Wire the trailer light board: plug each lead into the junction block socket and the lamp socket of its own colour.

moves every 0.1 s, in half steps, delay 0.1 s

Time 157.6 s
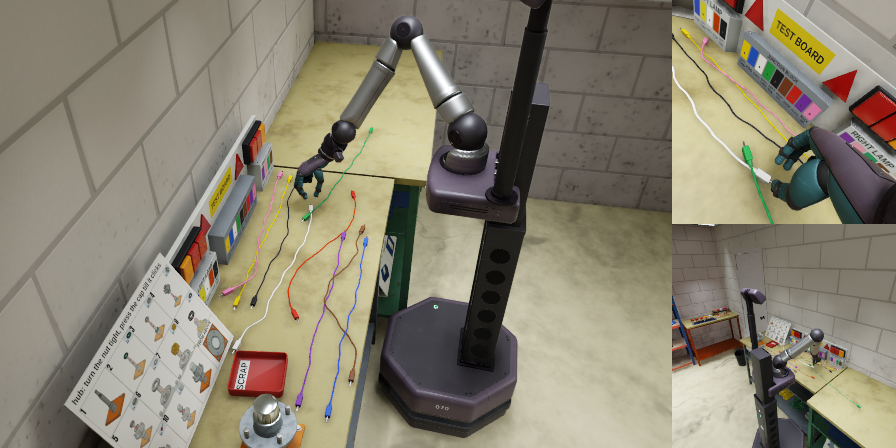C538 R476783657502599490401500488020t515529625i524564626m506564625r490540566l479539559e549663697

R503540486501512502500
R503544486
R503542491
R501530494498502501500
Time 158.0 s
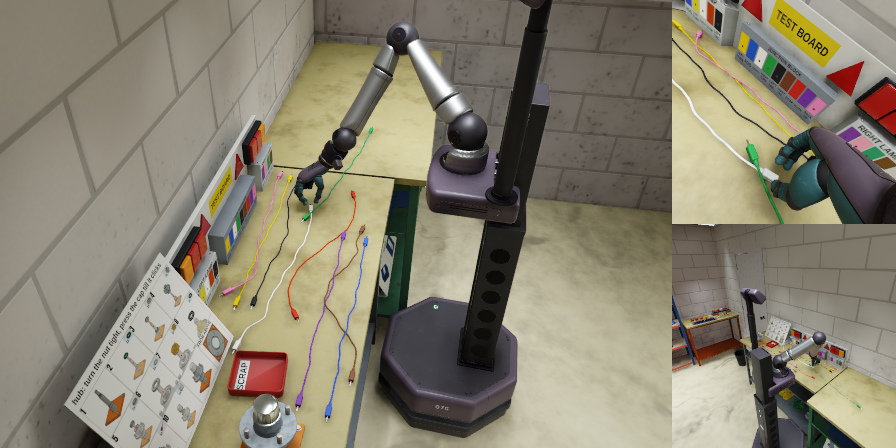C538 R476788655501599490400500493020t515529625i524564626m506564625r490540566l479539559e546669701

R503522498
R502512499
R503508501t500506500i500494500m500495500
hold
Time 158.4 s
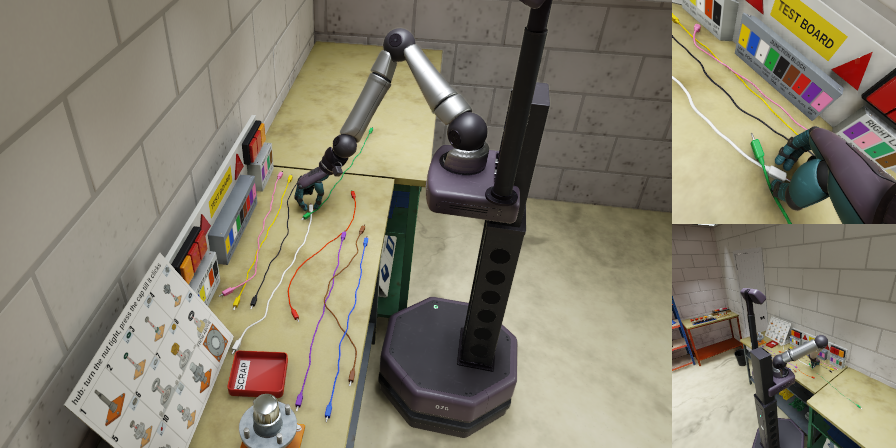C538 R476793655500599489400500494019t515529625i524564626m506564625r490540566l479539559e545675704

R502504499t500507500i500493500m500495500
R500506500t500501500i500493500m500495500
Rt500499499i499498499m500497500
Rt502521493i497490496m500492496r500500499l500500499
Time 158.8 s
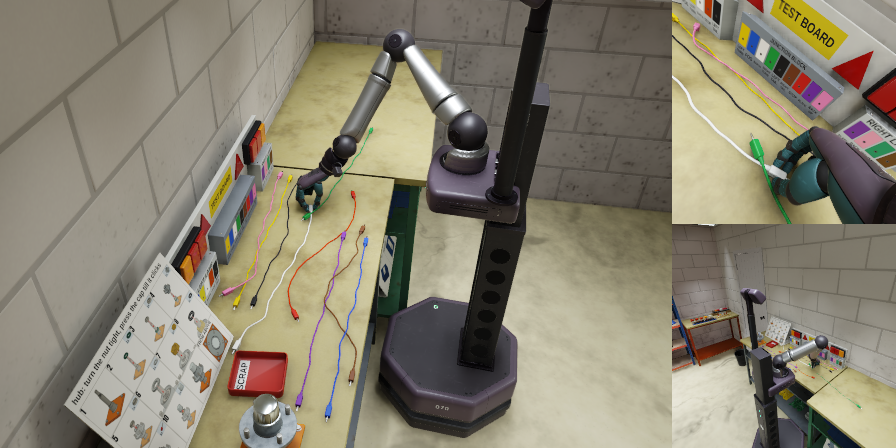C538 R475793655500599489400500494010t515532625i525557627m506558625r490540566l479539559e545675704

Rt505538483i496482491m499485491r500500497l500500498
Rt507548473i495476488m499479488l501500497
Rr500500497
Ri493478489r500500497l501501497
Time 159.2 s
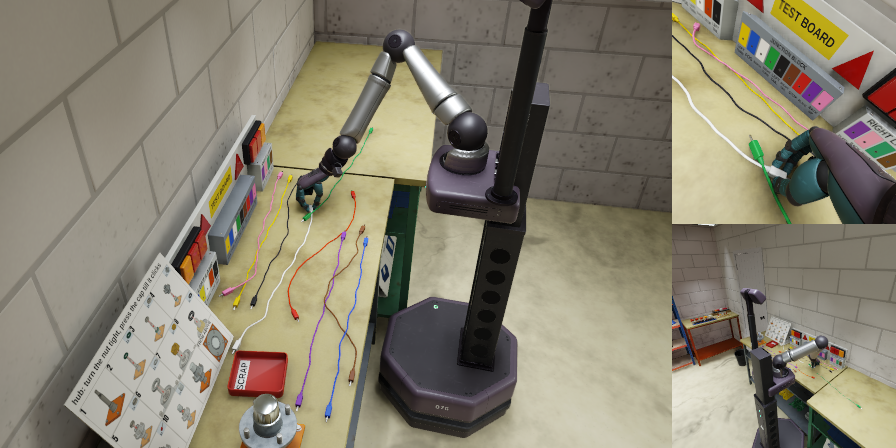C538 R475793655500599489400500494006t514535624i525555625m505557625r491540563l479539557e545676704

hold
Ri495476488r499500497l500500498
Rl500500498
Ri495476488r500501497l500500498
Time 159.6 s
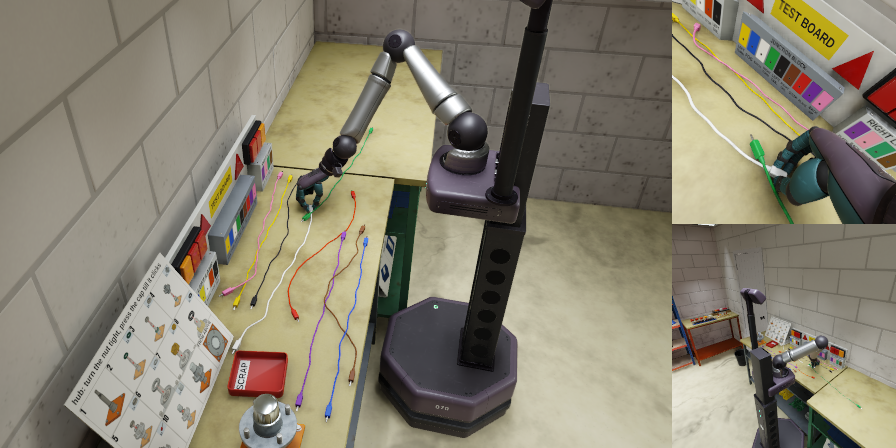C538 R475793654500599489400500494006t513535624i523556626m505557625r490540560l479539554e545676704

hold
Rr500501498l500501499
hold
hold
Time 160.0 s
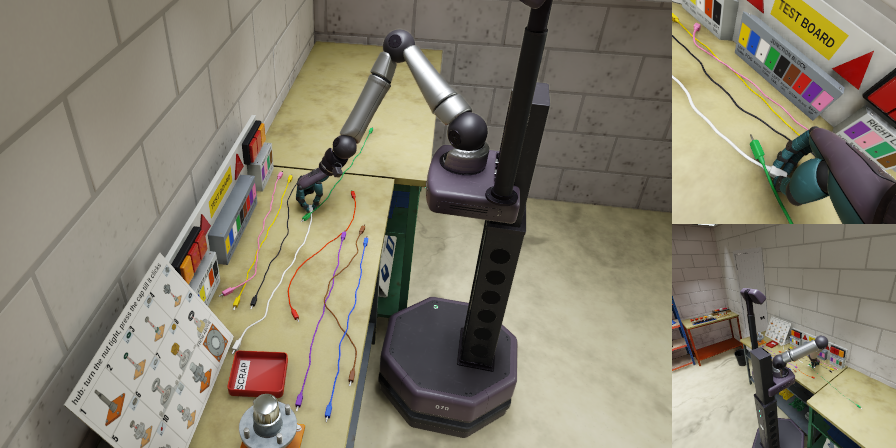C538 R475793654500599489400500494006t513535624i524556626m505557625r490541557l479540552e545676704

Rr500501499l500501499
hold
hold
R504498512
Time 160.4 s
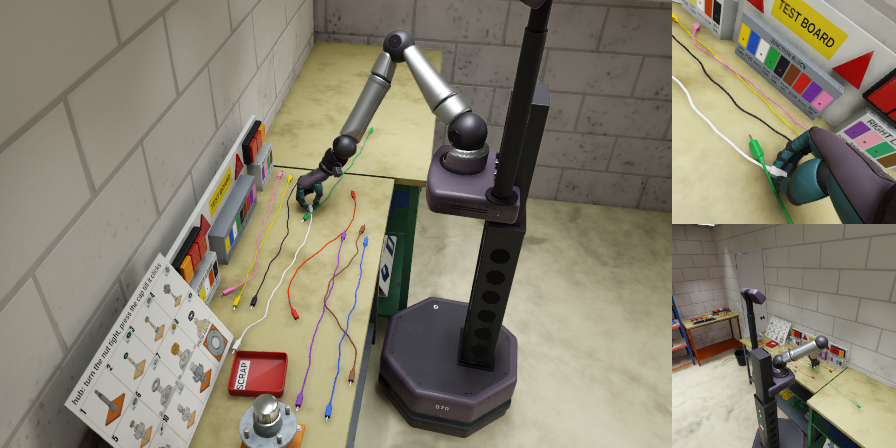C538 R475793655500599489400500494006t513535624i524556626m505557625r490542556l478541551e545676704

R505494528
R505490560
R506486590500502500500
R510482617500506500500
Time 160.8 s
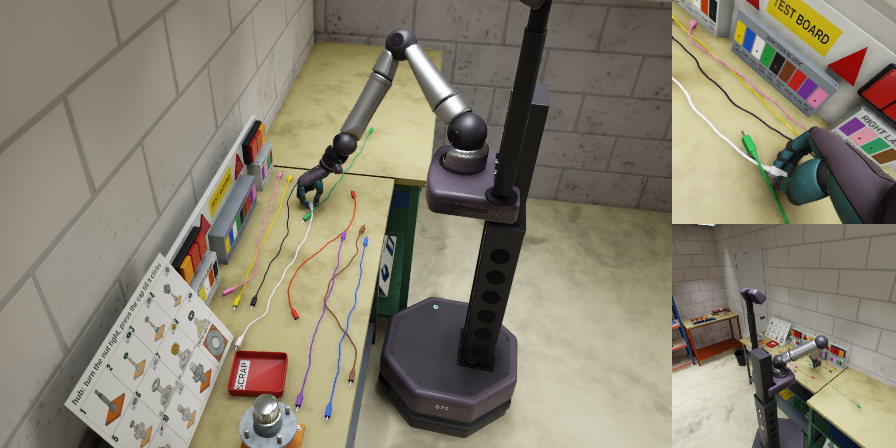C538 R476792662500599489400500494006t513535624i524556626m505557625r490542556l478541551e549673706

R518482631500510500500
R527482637500514500500
R533482640500516500500
R538482639500516500500
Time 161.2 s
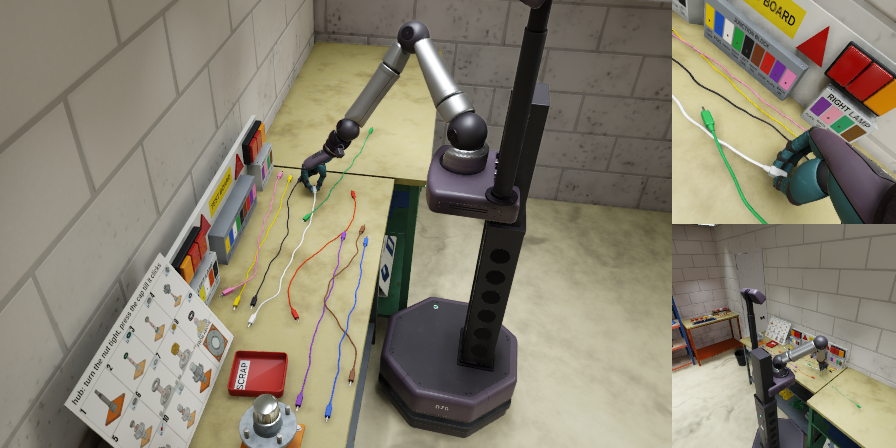C538 R478790681500599489400500500006t513535624i524556626m505557625r490542556l478541551e556670708

R539484638502516499500
R538488639502516499500
R537492638500518500500
R536494640500518500500
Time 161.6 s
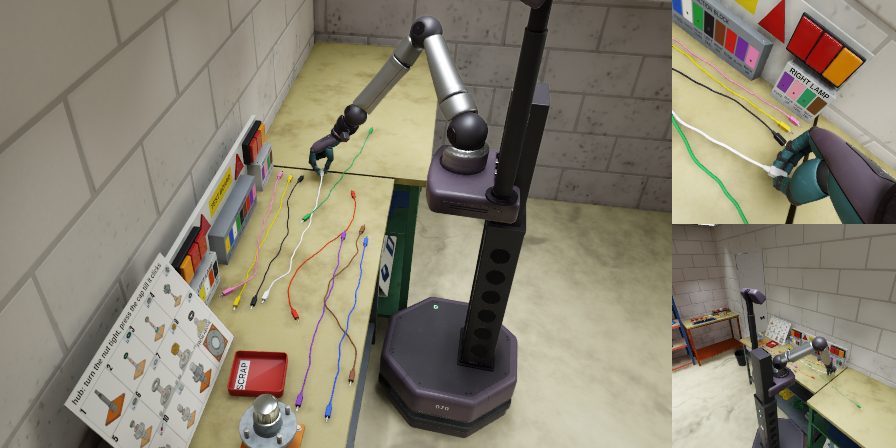C538 R485788706499599489401500510006t513535624i524556626m505557625r490542556l478541551e568667712

R537496638500516500500m500478487r499501500e529506514
R535502631500514500500e522510514
R531510619e514520517
R527522598501506502500
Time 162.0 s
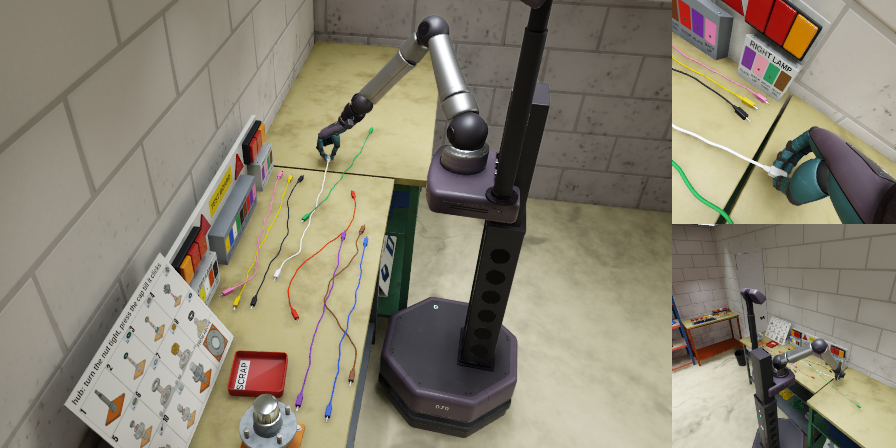C538 R490788726498599489402500518006t513535624i524556626m505557625r490543556l478541551e572668713

R521530576
R514530551
R510524532
hold
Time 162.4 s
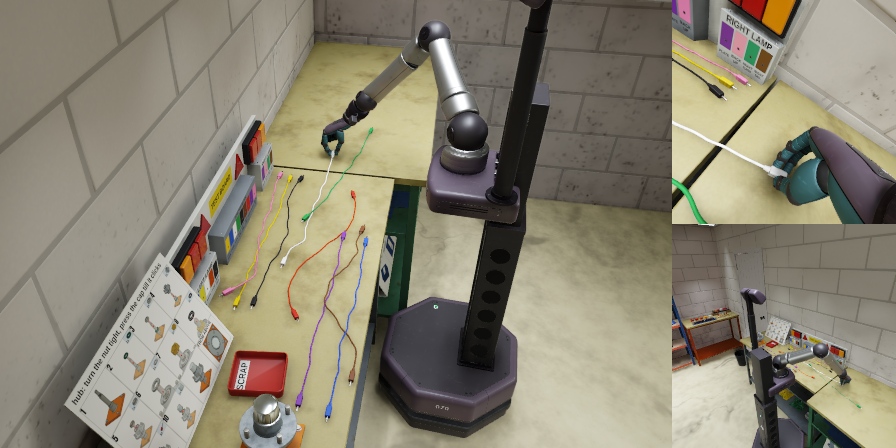C538 R493793739498599489402500519006t513535624i524556626m505557625r490543556l478541551e574675718

R503504505
hold
hold
hold
Rt507537481i495481491m500482490
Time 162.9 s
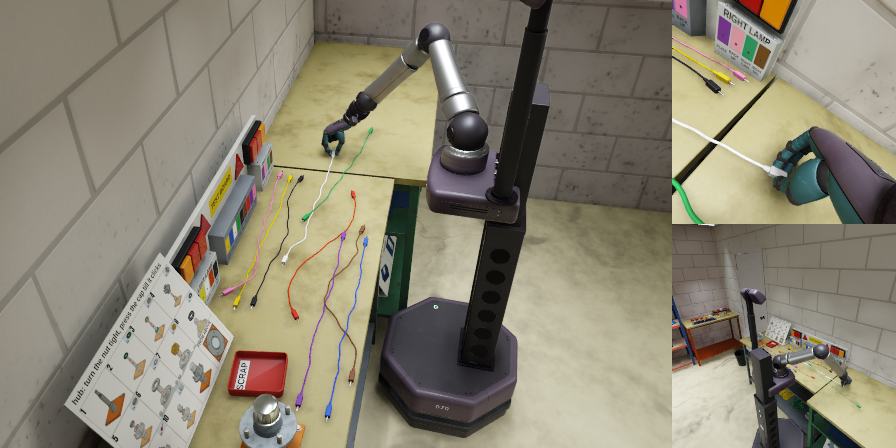C538 R493793740498599490402500519006t513535624i524555626m505557625r490543556l478541551e574675719

R502498499t502516495i498492497m500493497
Rt500499500i499501500m501501500
Rt499497500i498504500m501503500
Rt499496500i499506500m501505500
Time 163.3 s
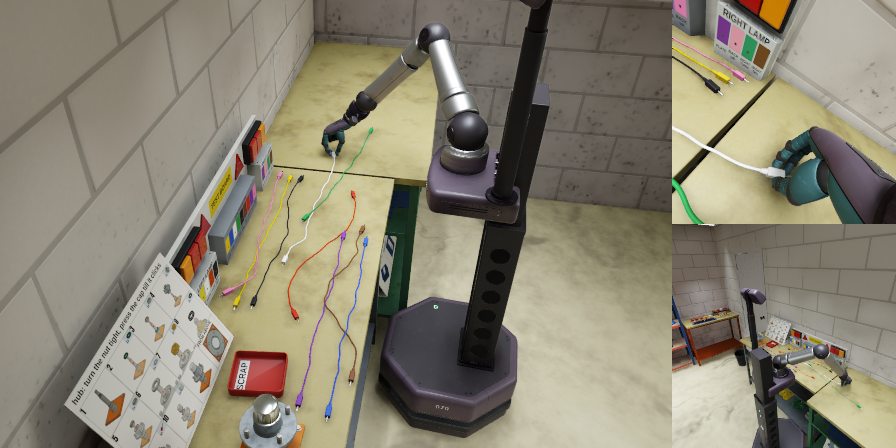C538 R493793740498599490402500519009t514533625i525556626m505558625r490543556l478541551e574675718

Rt500493499i499510500m501509500r500498504l501498502
Rt501495500i499507500m501510500r500499503l501498505
Rt501498500m502508500r501497504l501498505
Rm501503500r500499505
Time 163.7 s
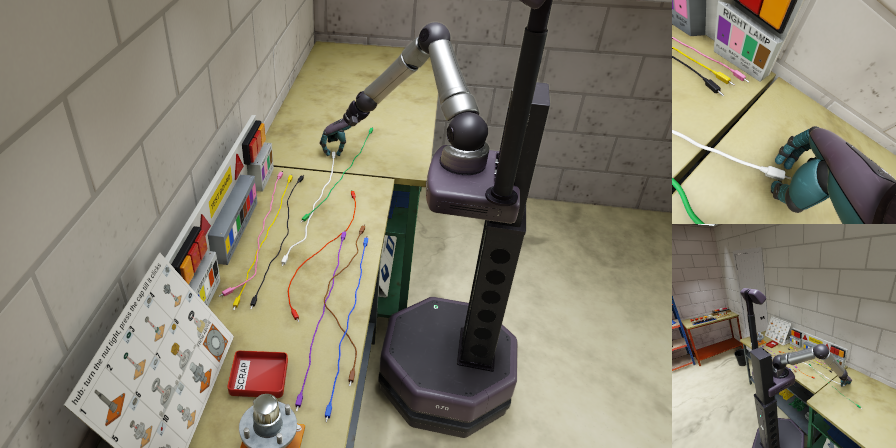C538 R493793740498599490402500519024t514527624i524565625m506568625r490541559l479539554e574675719

Rm500499500l500500502
Rm500497500r500501503l500500502
Rm500496500r500500502
Rr500500502l500500502
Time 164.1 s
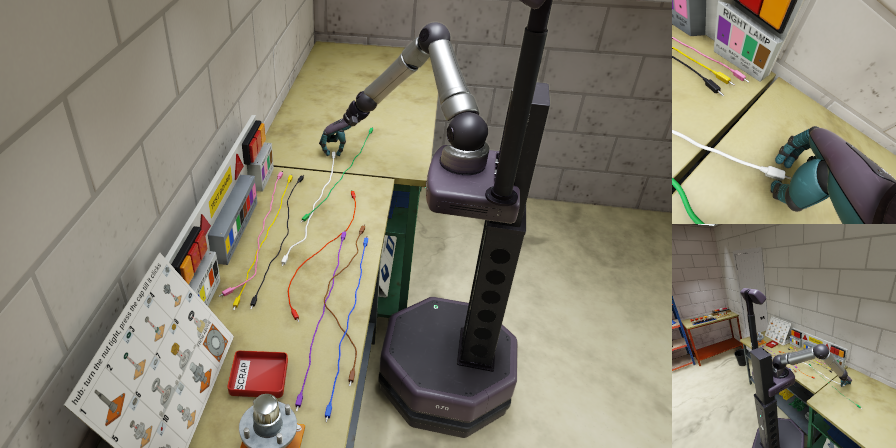C538 R493793740498599490402500519023t514528624i524565625m506567625r490540565l479539558e574675719

hold
R501488497
R501470497
R496440483
R490408461
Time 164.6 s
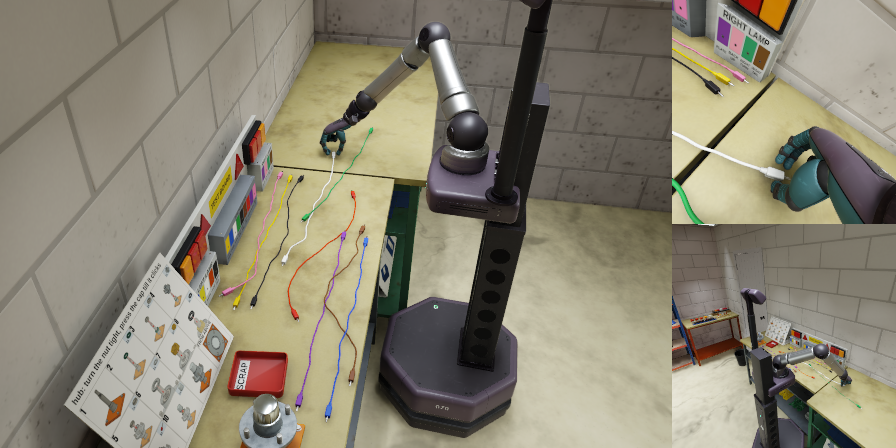C538 R493792740498599490402500519023t514528624i524565625m506565625r490540566l478539559e574674718

R478394425
R467400392
R459426363
R453452348
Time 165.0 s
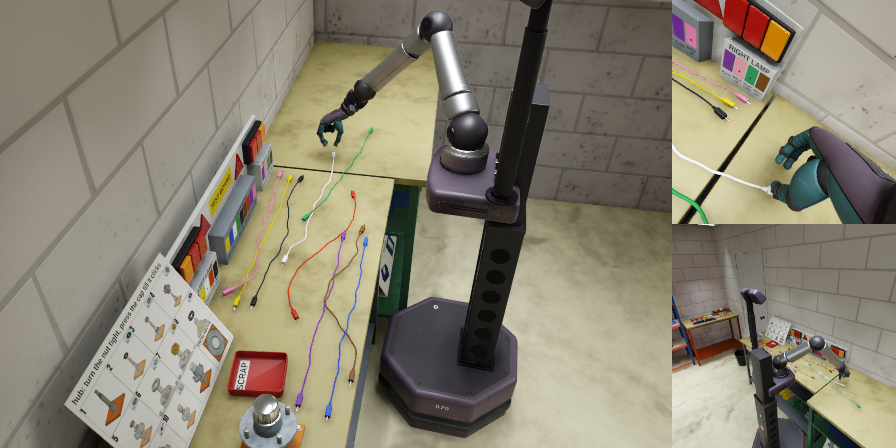C538 R489775728497599490402499519023t514528624i524565625m506565625r490540566l478539559e572658705

R450468340
R451476337
R451478337
R450480335
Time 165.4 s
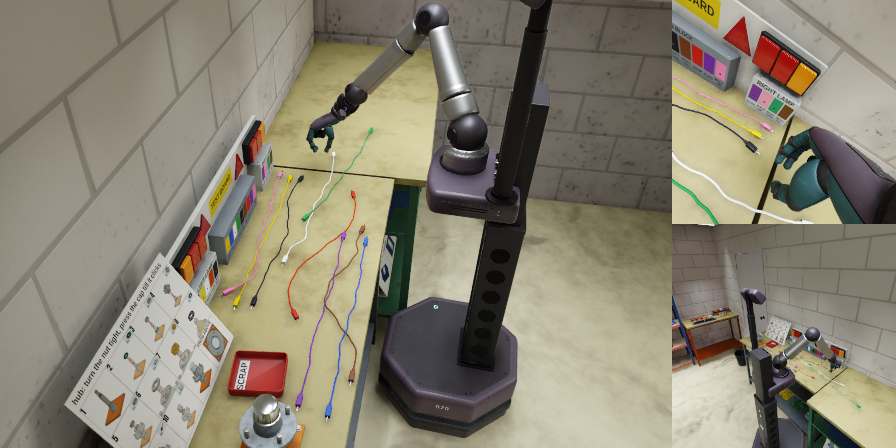C538 R481770703498599490402500520023t514528624i524565625m506565625r490540566l478539559e564651693

R450480335
R451480337
R450480340500498500500
R454480345
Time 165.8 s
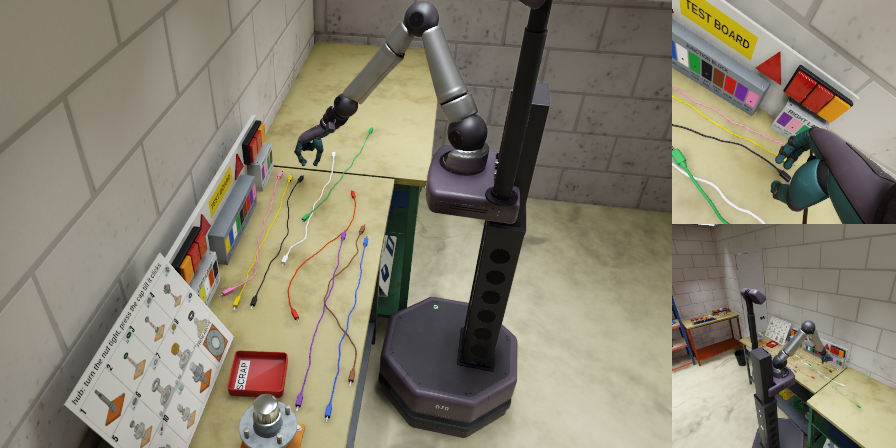C538 R472767676498599490402500519023t514528624i524565625m506565625r490540566l478539559e554645676

R454482349
R456486355
R458492361
R462510375
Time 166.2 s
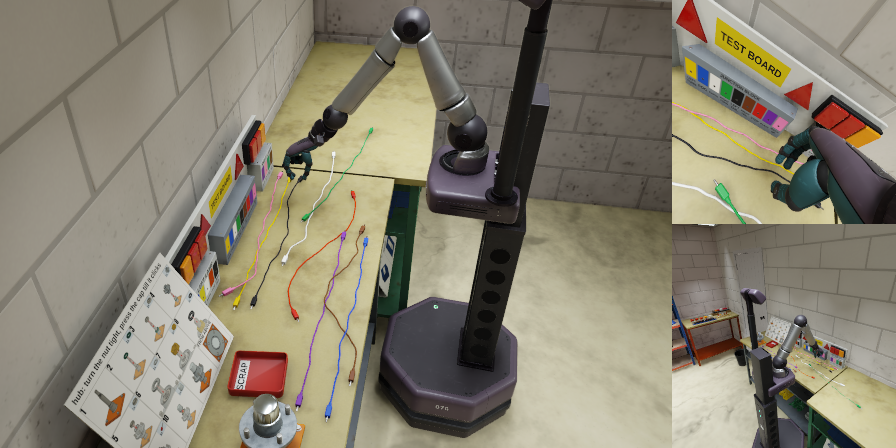C538 R464765652498599490402500519023t514528624i524565625m506565625r490540566l478539559e546643652

R468528391
R478536418
R485532447
R492518471
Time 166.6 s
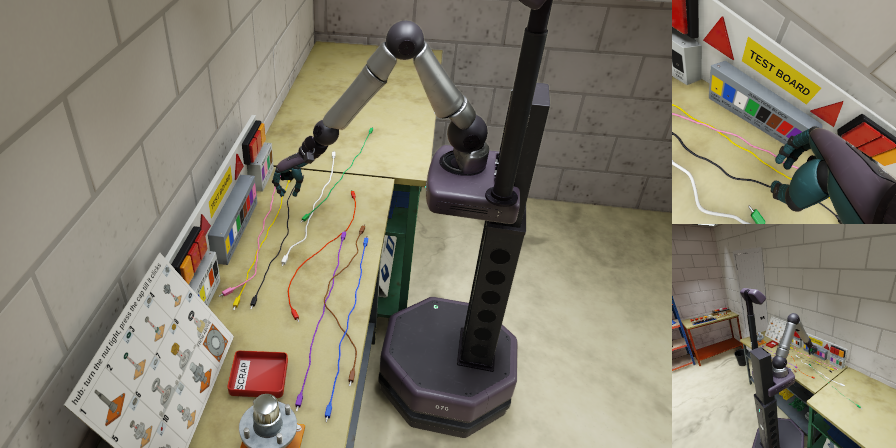C538 R459768636498599490402500519023t514528624i524565625m506565625r490540566l478539559e541646639

hold
hold
hold
hold
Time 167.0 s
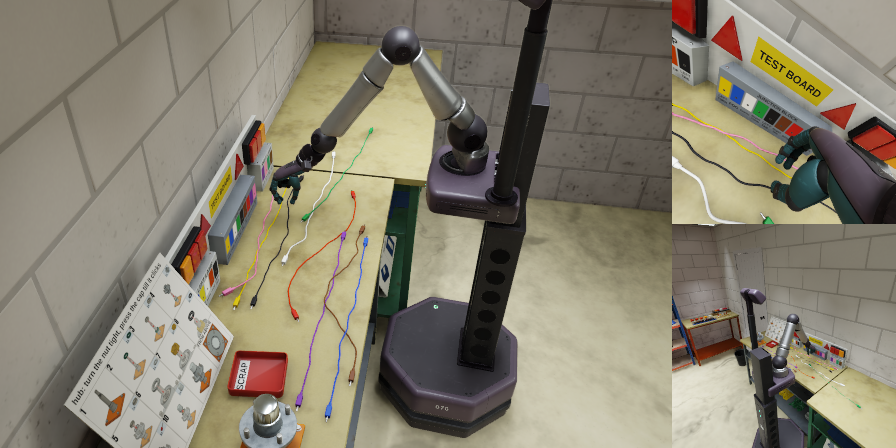C538 R458770632498599490402500519023t514528624i524565625m506565625r490540566l478539559e539648637

hold
R502498503
hold
R503498505
R502498503
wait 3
B500505500
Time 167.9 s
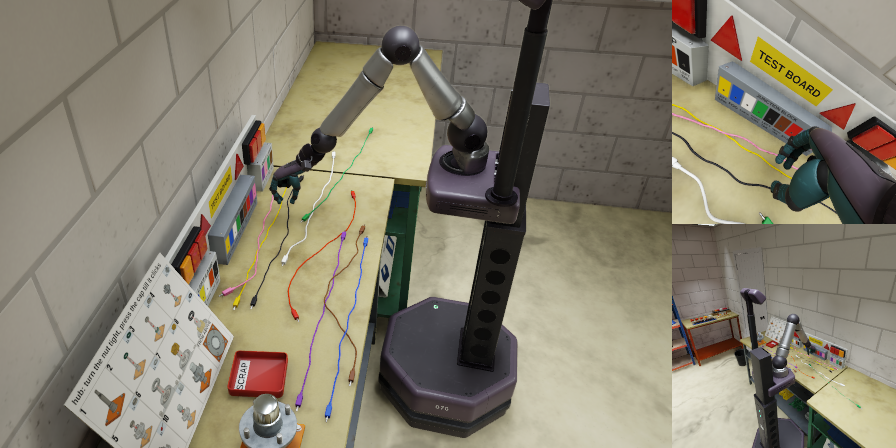C538 R458770633498599490402500519023t514528624i524565625m506565625r490540566l478539559e539648637

B499513500
B498525500
B498536500
B497546500
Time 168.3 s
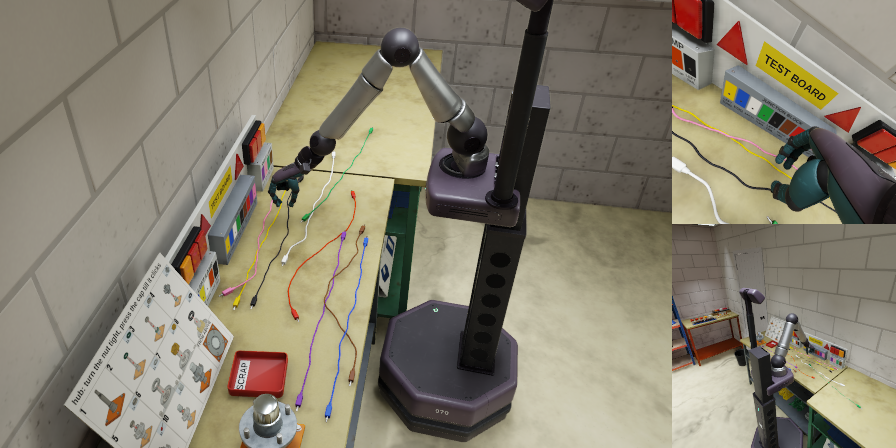C538 R457770627498599490402500519023t514528624i524565625m506565625r490540566l478539559e539648633

B497553500
B496560500
B496564500
B496567500
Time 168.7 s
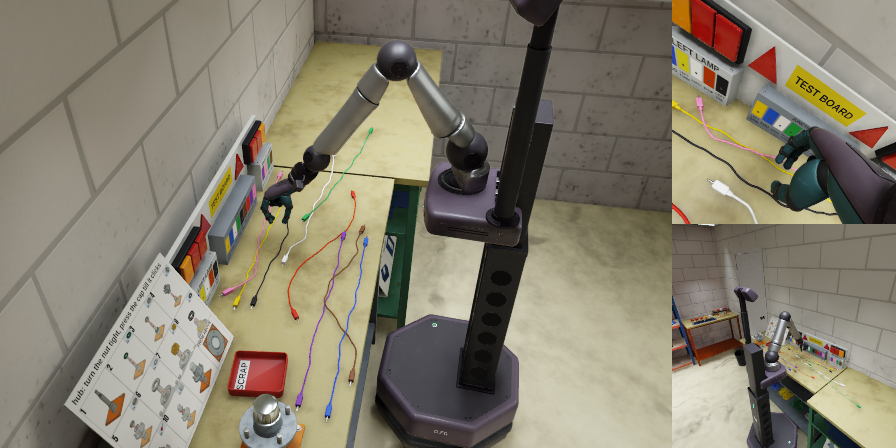C538 R453770604498599490402500519023t514528624i524565625m506565625r490540566l478539559e535648612

B496568500
B496568500
B496566499
B496561499
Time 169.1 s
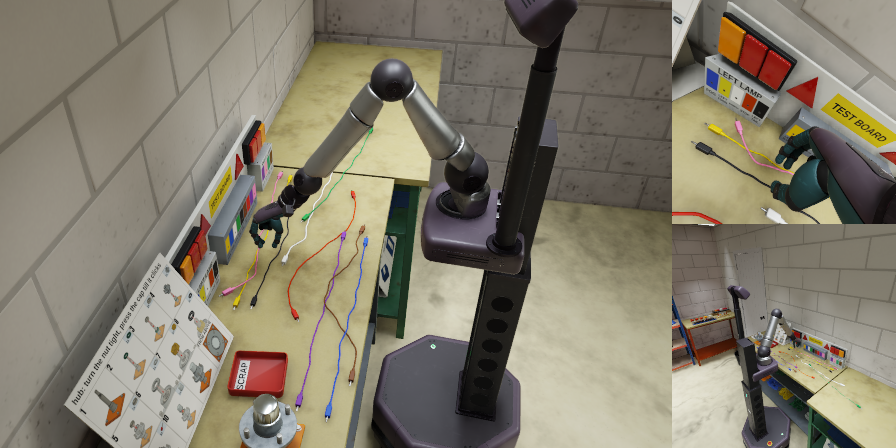C538 R448770577498599490402500519023t514528624i524565625m506565625r490540566l478539559e530648585

B497555500
B497547500
B498538500
B498528500
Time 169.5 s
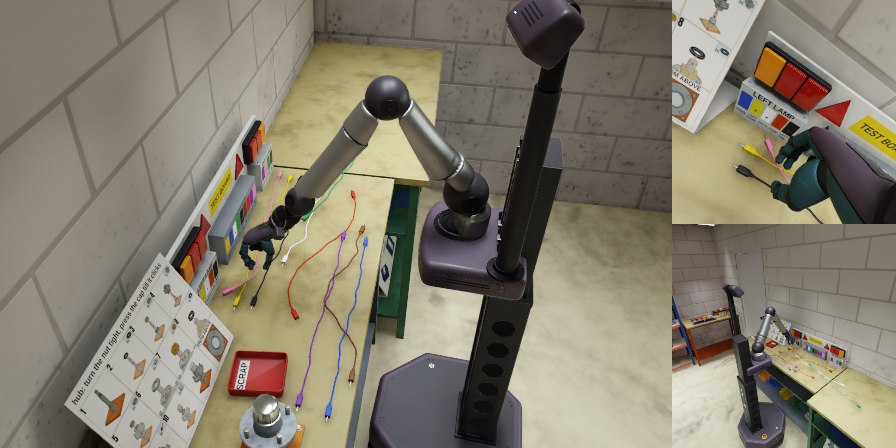C538 R444770554498599490402500519023t514528624i524565625m506565625r490540566l478539559e526648559

B499518500
hold
hold
hold
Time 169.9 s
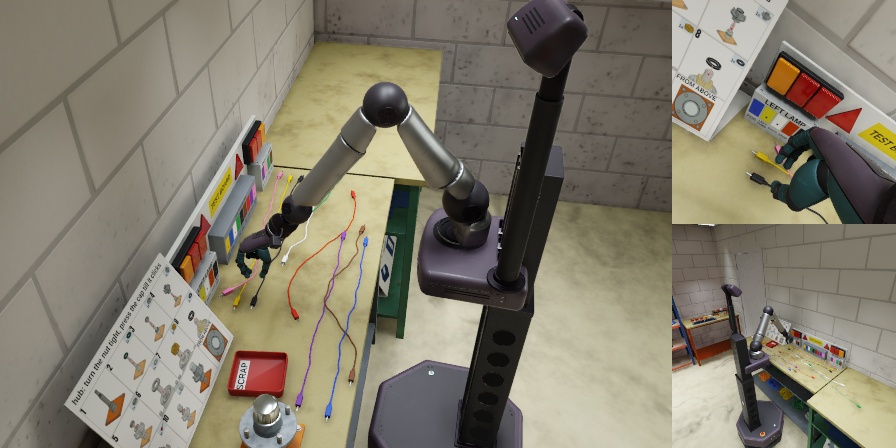C538 R443770549498599490402500519023t514528624i524565625m506565625r490540566l478539559e525648554

hold
hold
hold
hold
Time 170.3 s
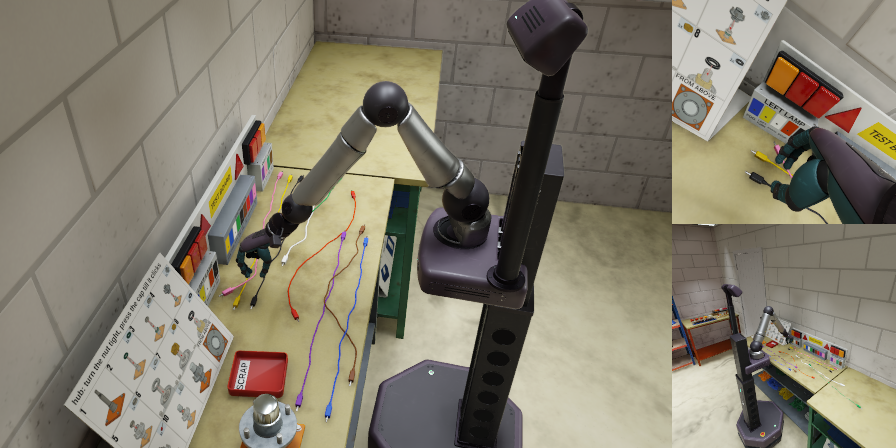C538 R444770549498599490402500519023t514528624i524565625m506565625r490540566l478539559e525648554

hold
R501512502
R501528502
R500548500
R498560501
